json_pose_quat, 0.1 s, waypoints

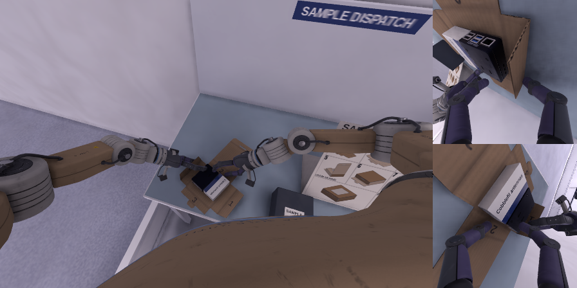R 323 -123 37, 22 66 -72, 23 68 70, 48, tips 0 -32 145, 0 33 147. L 379 -46 38, -16 -77 -62, 76 30 -57, 61, tips 0 40 146, 0 -37 147. Base. Head -18 57. Camera 81 -22 643, 52 -17 -84, -31 -95 0
{"right": {"position": [0.323, -0.123, 0.037], "rotation": [0.061, 0.148, 0.915, 0.370], "gripper": 0.048, "thumb": [0.000, -0.032, 0.145], "index": [0.000, 0.033, 0.147]}, "left": {"position": [0.379, -0.046, 0.038], "rotation": [0.120, 0.414, 0.798, -0.422], "gripper": 0.061, "thumb": [0.000, 0.040, 0.146], "index": [0.000, -0.037, 0.147]}, "base": [0.000, 0.000, 0.000], "head": [-0.313, 0.996]}

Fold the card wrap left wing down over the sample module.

{"right": {"position": [0.321, -0.123, 0.032], "rotation": [0.061, 0.150, 0.915, 0.370], "gripper": 0.064, "thumb": [0.000, -0.049, 0.148]}, "left": {"position": [0.375, -0.049, 0.041], "rotation": [0.116, 0.412, 0.796, -0.427], "thumb": [0.000, 0.041, 0.147]}, "head": [-0.310, 0.995]}
